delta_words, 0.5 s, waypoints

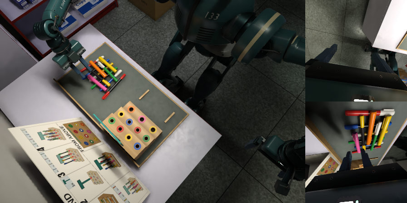R -291 721 399, 36 90 -27, 62 -1 79, 29. L 329 636 44, 0 100 0, -72 0 69, 110. Base. Camera 824, -2 94 35, 100 2 0

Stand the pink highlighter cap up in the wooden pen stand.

R left 10 down 25 away 13 tipnear 1 cw 2 tipright 2 L right 0 tipaway 0 B500500500
